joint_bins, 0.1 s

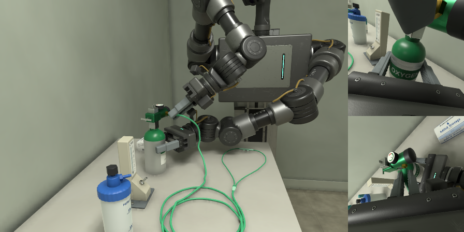R joints 130 -7 -147 108 -79 18 113, 524 -292 1021, 17 -77 -61, -84 21 -49, 11. L joints 69 -23 -111 63 28 -42 -103, 557 -353 933, 71 -71 -4, -71 -71 0, 63. Torso joints 668. Camera 1290 -132 1229, -94 -20 -26, -19 98 -4

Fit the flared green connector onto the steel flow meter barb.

128 127 128 130 127 126 133 1 128 128 128 128 128 128 128 124 128
